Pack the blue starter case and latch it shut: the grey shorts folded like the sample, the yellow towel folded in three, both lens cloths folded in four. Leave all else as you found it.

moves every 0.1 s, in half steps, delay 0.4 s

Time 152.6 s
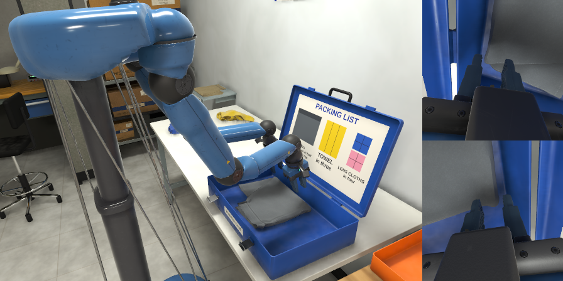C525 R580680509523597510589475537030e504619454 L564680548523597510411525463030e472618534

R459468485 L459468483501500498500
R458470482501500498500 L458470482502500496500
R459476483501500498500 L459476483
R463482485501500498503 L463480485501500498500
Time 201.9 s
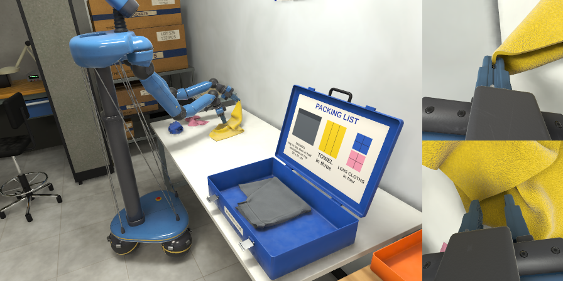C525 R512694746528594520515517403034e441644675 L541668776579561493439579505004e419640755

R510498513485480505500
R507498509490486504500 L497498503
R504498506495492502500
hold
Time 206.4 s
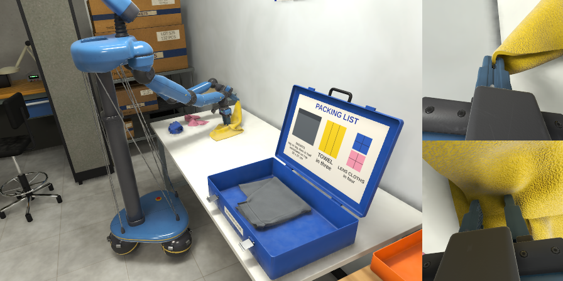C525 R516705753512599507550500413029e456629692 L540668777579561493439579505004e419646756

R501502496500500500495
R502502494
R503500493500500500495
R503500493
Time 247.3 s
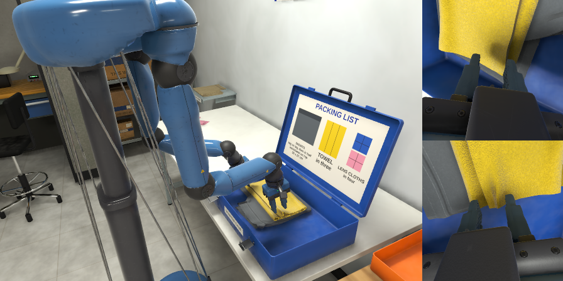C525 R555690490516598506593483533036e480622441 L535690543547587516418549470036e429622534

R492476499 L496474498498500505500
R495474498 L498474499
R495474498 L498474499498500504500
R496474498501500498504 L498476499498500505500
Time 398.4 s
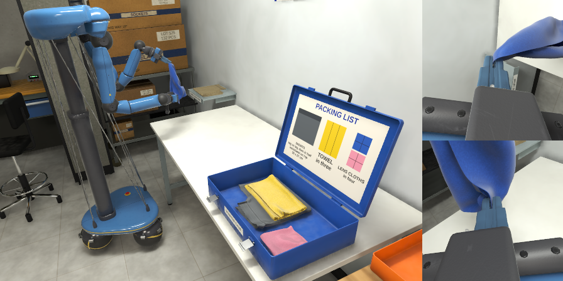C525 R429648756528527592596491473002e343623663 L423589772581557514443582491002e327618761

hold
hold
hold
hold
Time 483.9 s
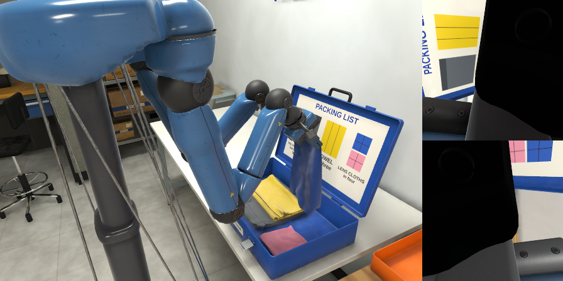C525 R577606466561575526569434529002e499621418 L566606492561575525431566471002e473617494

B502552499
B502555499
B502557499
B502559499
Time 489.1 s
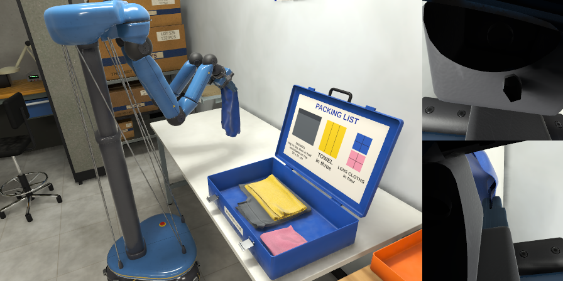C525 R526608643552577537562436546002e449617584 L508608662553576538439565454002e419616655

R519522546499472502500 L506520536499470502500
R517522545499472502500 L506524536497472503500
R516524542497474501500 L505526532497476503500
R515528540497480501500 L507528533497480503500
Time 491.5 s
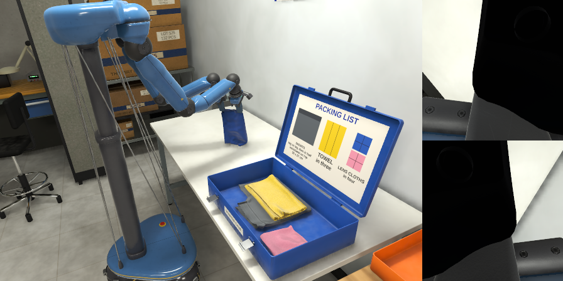C525 R533648660518591537540459582002e460611591 L506648673518591537460541418002e420616660

R480540463492500504500 L480540463492500504500
R480540463492500504500 L481542461492500504500
R482542463492500504500 L482540461492500504500
R482542463494500504500 L482540463492500504500
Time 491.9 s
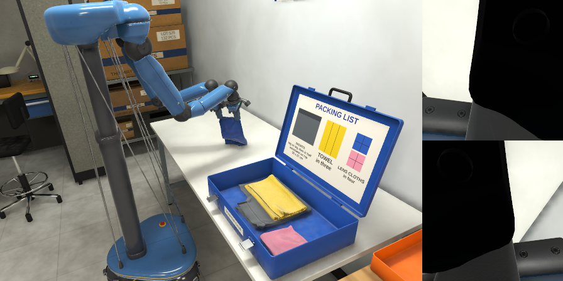C525 R528656651516594532541465584002e455615586 L502656664516593532459536416002e416618658

R482542463494500504500 L482542463492500504500
R482540463492500504500 L480542463492500504500
R480540463492500504500 L480540463492500504500
R480542463492500504500 L482540463492500504500
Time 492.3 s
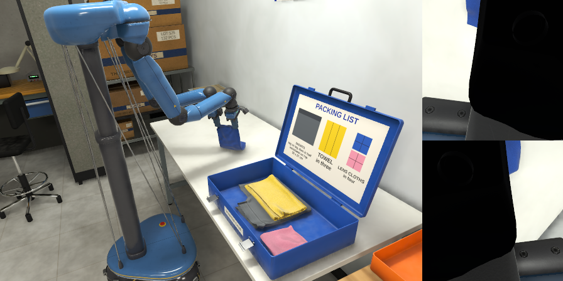C525 R524667642513596526541471586002e450618581 L498667654513596526459529414002e412619657

R482542463492500504500 L482542463492500504500
R484542464492500504500 L482542463492500504500
R482542463492500504500 L482542463492500504500
R482542463493500502500 L484542464492502504500
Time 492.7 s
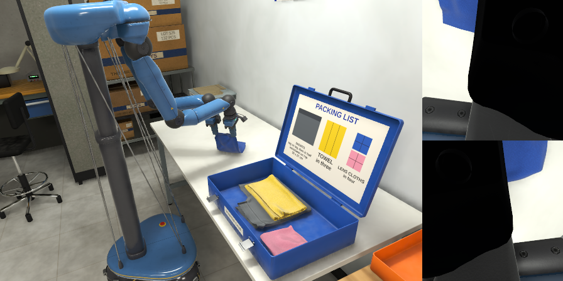C525 R520675635510597522542476587002e447619579 L494675647510597522458524413002e411619656

R482542463493500502500 L482542463492500504500
R482542463492500504500 L481540465492500504500
R481542465492502504500 L481540465490500503500
R481542465492502505500 L483542466490500503500
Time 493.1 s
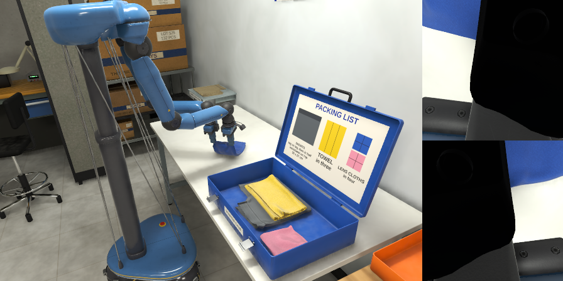C525 R516686625507599515543483589002e442621575 L490686638507598516457517411002e410619654

R484538468492500505500 L484538468492500504500
R486532474492500504500 L487532472492500504500
R491522479495500502500 L490522481492500504500
R494514487 L493514489
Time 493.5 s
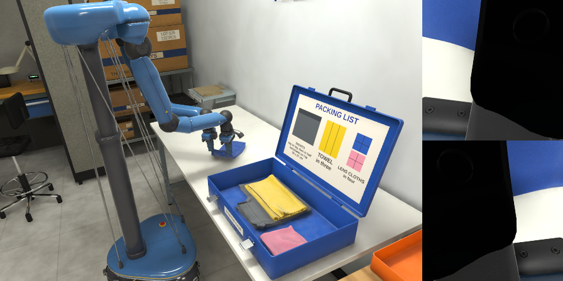C525 R512695617505599510544489589002e440621573 L486695630505599510457511410002e411619653

hold
R498500499498500499500
hold
hold
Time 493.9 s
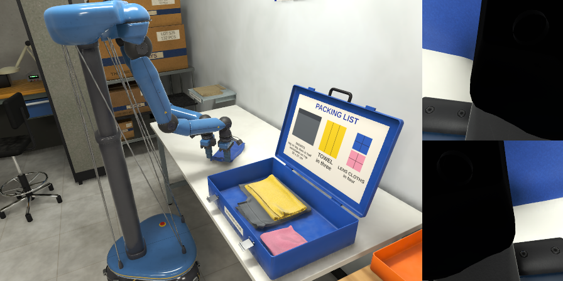C525 R509702612502600505544494590002e440622572 L483702625502600505457505410002e412618652

R500508496499500502500 L498508493497500501500
R497516490497498503500 L494516487
R497516490 L496516488497500503500
R496510492496500500510 L496512492495500502510
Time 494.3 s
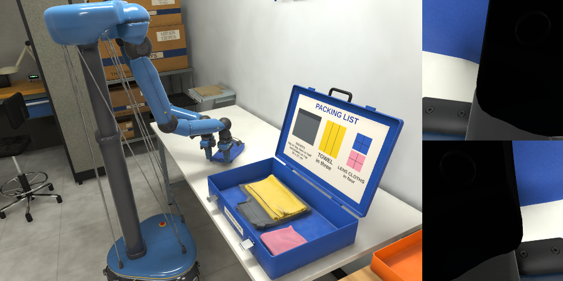C525 R509702612503600505544495590002e440622572 L483702624502600505457505410002e412618652

R496504494 L498506495
hold
R498500499
hold
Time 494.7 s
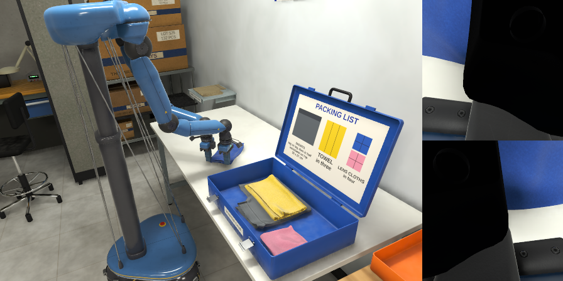C525 R509705610501600503543497590002e441621573 L482705622501600503456503410002e413618651

hold
hold
hold
hold
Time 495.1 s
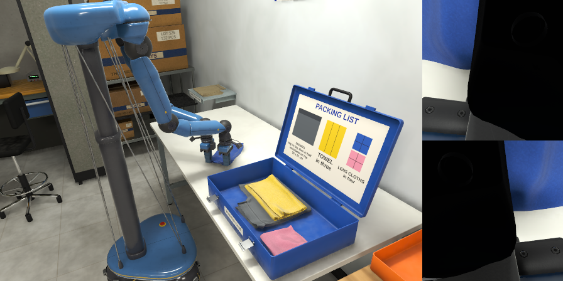C525 R508705609501600502543498590012e440621573 L482706622501600501457502410012e413618651

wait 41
R501500498499500502512 L498498499500500500512
R499496497 L497496497
R498492495500500500520 L498494495500500500520
R496488492 L496488492
R495482492 L496482492
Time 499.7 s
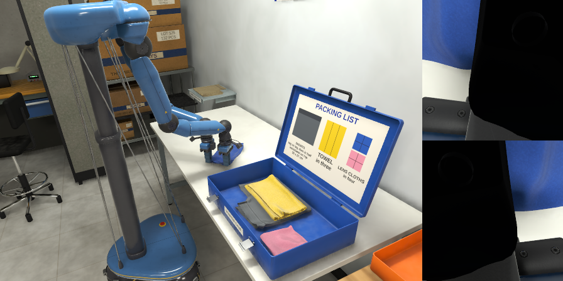C525 R508706609501600501543499590012e441621573 L482705622501600501457502410012e413618651

R496474494 L498474495
R499468497 L499466497
R501458503503500499500 L499456502503500499500
R502450505 L502450505
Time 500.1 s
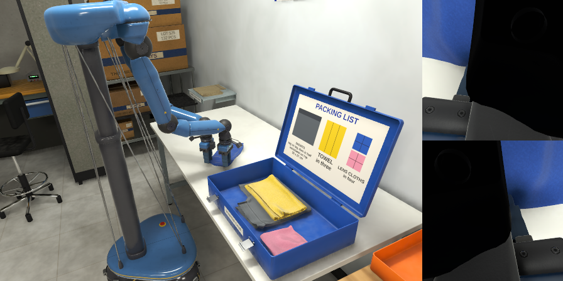C525 R508703608501600501543499590032e440622572 L481704620501600501457502410032e412618651

R504454508503500499500 L504456508
R505464508 L505466508502500501500
R502482505 L502480505
R501494503
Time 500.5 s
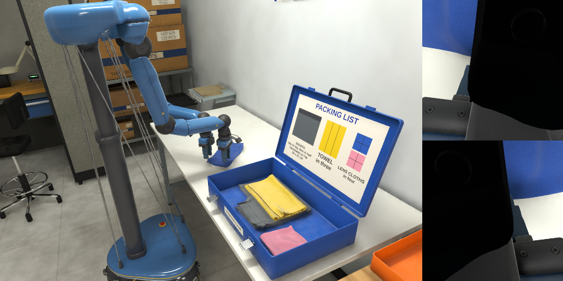C525 R507694608501600503543497590032e436622570 L481694621502600502457503410032e409619652

hold
hold
R500500500500504500500 L500500506500504500500
R500500500500508500500 L500500513500510500500
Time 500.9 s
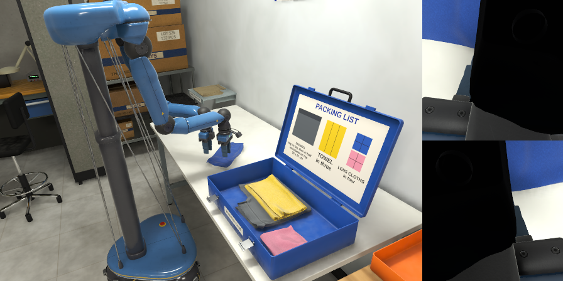C525 R508689609502600503543496590032e437622570 L482689622501600503457503410032e409619652

R500498500499516502500 L498498523500516500500
R499498502499522502500 L498498533500522500500
R497498501500528500500 L499500542500528500500
R497498501500532500500 L500498547500532500500
R497498503500532500500 L501498548500532500500
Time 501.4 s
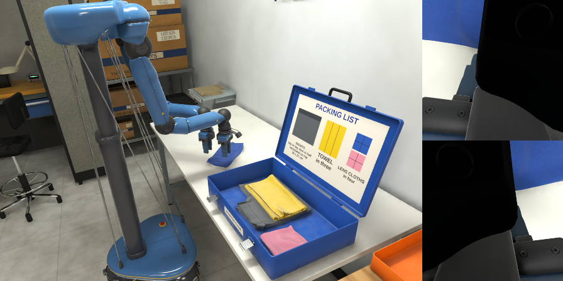C525 R508689609502600503547496588032e437622570 L482689624501600503452503412032e408620653

R497498503500532500500 L503498548500532500500
R496498500499534502500 L508498548500532500500
R495498502499534502500 L508498548499534502500
R494498504498532499500 L510498547502534501500
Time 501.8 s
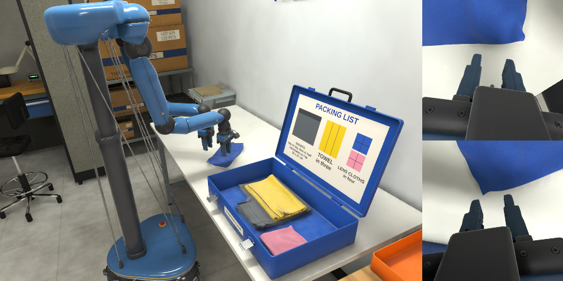C525 R508689610502600503566497575032e436622570 L482689633502600502434503425032e405621657

R490498503498532499500 L512498547502532501500
R485498501499534502500 L516498549500532500500
R480498501501534503500 L518496549500534500500
R477496504500532500500 L520496548500534500500
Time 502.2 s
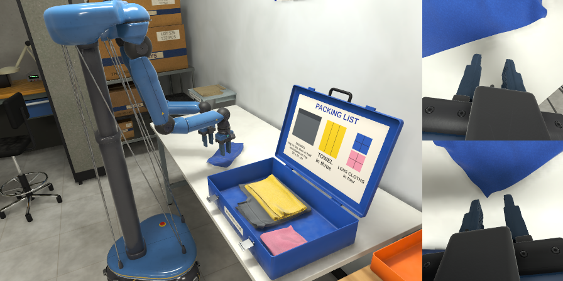C525 R507688610502600502581497558032e436622570 L483688643502600501419502442032e404621659

R475496504500532500500 L523498547500532500500
R475498504499532502500 L524498545502532501500
R474500505499532502500 L525498541502534501500
R476498508500534500500 L528498538500534500500
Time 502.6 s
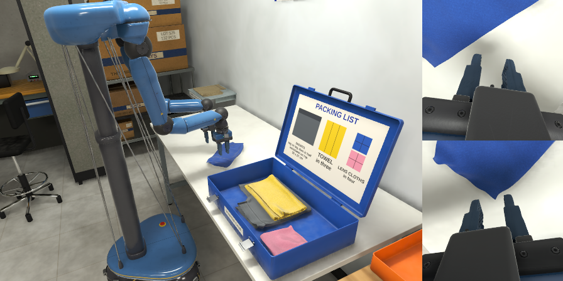C525 R503688611501600501594498533032e433623569 L487688655502600501405502467032e407621662

R473498509500534500500 L528498538500532500500
R470498512499532502500 L529496536500532500500
R467496515499532502500 L532496533500532500500
R464498516500532500500 L534496534500532500500
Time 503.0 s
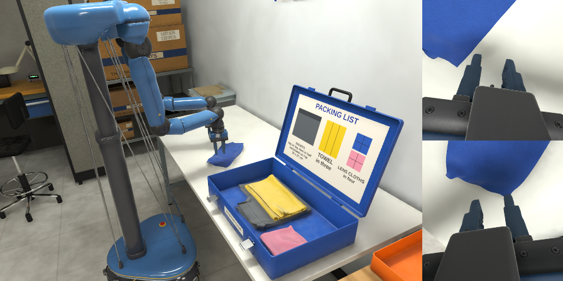C525 R498687612501600500600499508032e430623568 L492688664501600500400501493032e413619664

R463498518500532500500 L535496532500532500500
R468498518499530502500 L533498527500530500500
R470498517499526502500 L528498521500526500500
R479500511502518501500 L520498516500518500500
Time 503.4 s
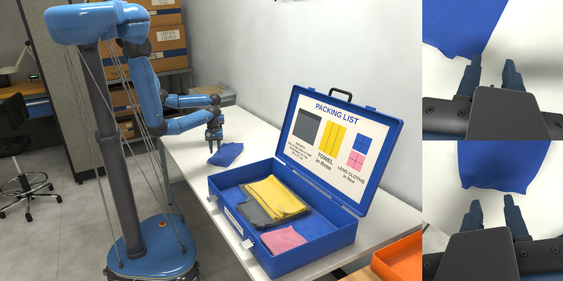C525 R492687614501600500599499486032e427623567 L498687672501600500401501514032e419617666

R486500508502510501500 L514498509500510500500
R492498504500504500500
hold
hold
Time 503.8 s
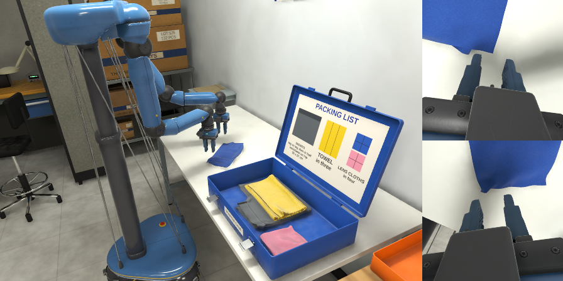C525 R484686618500600499593499462032e424624565 L506687678501600499408501538032e428612669

hold
hold
R500502500 L500500500
R500510500e500510500 L500510500e498510499
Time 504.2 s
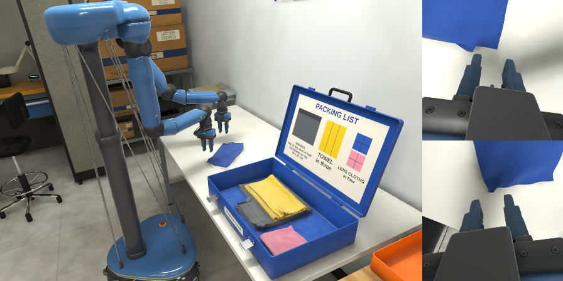C525 R482686619501600499591499459032e424624564 L507687679500600499409501541032e429611670

R500526500e500526500 L500526500e498528499
R500540500e500540500 L500540500e500540500
R500544500e500542500 L500544500e500542500
R500542500e500540500 L500542500e500540500
R500532500e500538500 L500532500e498540499
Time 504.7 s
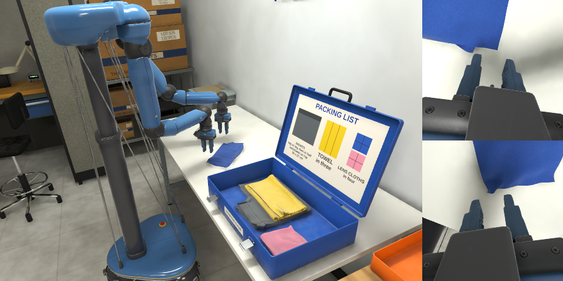C525 R483688619500600499591499459032e424624564 L507689679501600499409501541032e429612669

R500514500e500522500 L500514500e498524499
hold
hold
hold
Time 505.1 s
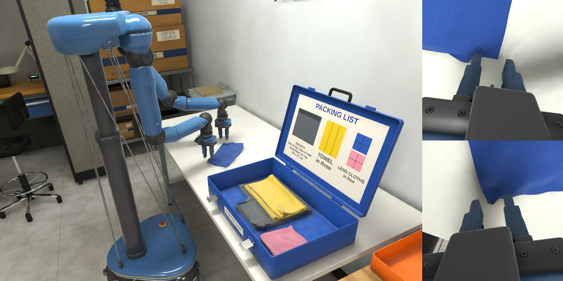C525 R483698619500600499591499459032e424633564 L507698679500600499409501541032e429621669

hold
R500504500 L500504500
R498508499 L500508500
R497514501 L500512500
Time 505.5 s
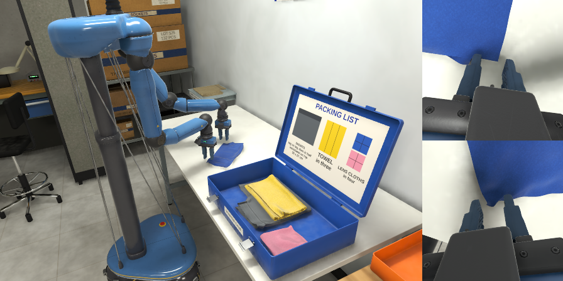C525 R483699619500600499591499459032e424636564 L507699679501600499409501541032e429624669

R497518501 L501518503503502499500
R497524501 L501524503
R497526501 L500526500
R497524501 L500524500
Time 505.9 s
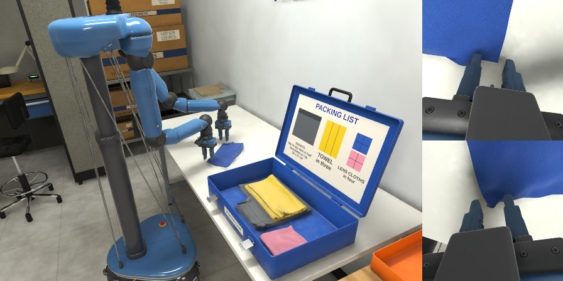C525 R482700619500600499591499459032e424636564 L507700679501600499409501541032e429624670

R500522500 L500522500
R500516500 L500514500
R498510499 L500508500
L497510501
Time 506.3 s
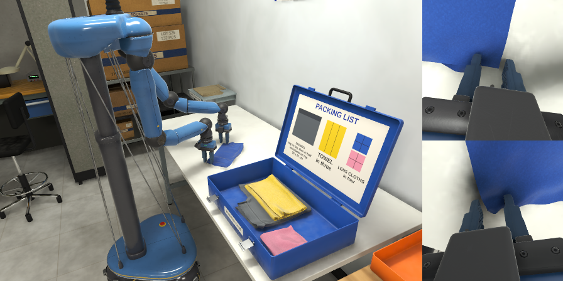C525 R482706619500600499591499459032e424636565 L507706679501600500409501541032e431623670

R499510497
R499510497501500503496 L497510501499500502496
hold
hold
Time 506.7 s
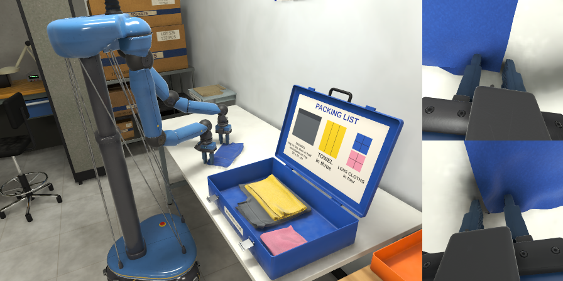C525 R482707619501600500591498459033e425636565 L507707679502600500409502541032e432622670

hold
R499510497499500504495 L497508501501500503496
L500508500
R501510496499500502496 L501508498501500503496
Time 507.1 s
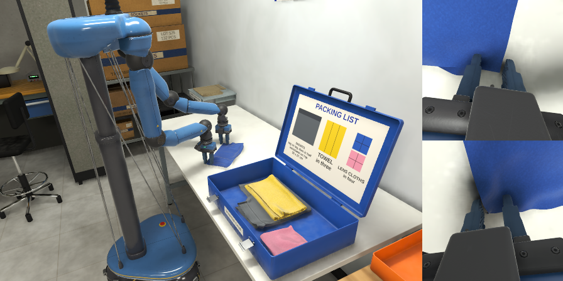C525 R482707619502600500591499459029e425636565 L508708679502600499409502541028e432622670

L503508499
R503510497499500502496 L503508499501500503496
R504510495
R504510495 L501510498
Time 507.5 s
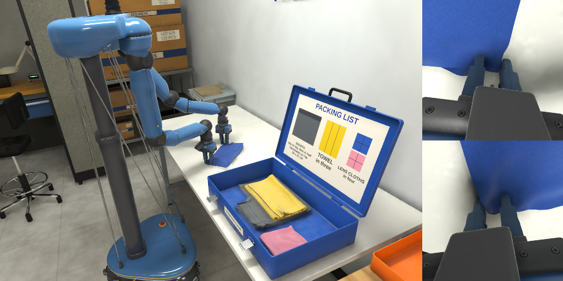C525 R482707619501600500591499459020e425636565 L508707679502600499409502541021e432622670

L501510498501500503497
L500510500501500503492
hold
L497510501501500503508
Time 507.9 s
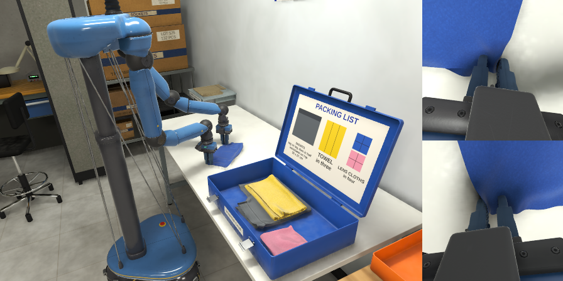C525 R483707619501600500591499459016e425636565 L508707679502600500409502541016e433621670

hold
hold
L498510499
hold
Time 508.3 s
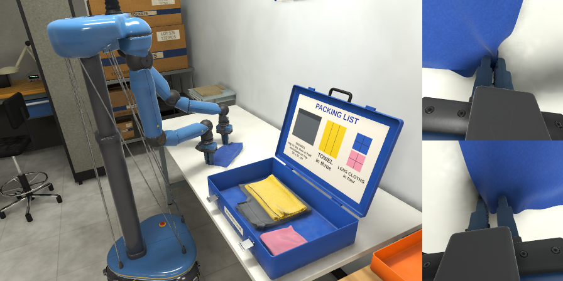C525 R483707619501600500591499459016e425636565 L509707679502600500409502541008e434621670

R501510496499500502496 L498510499499498502496
L501510498
R504510495499500502493 L503510499501500503496
L503510497502500501505
R504510495499500502494 L503510499502500501505
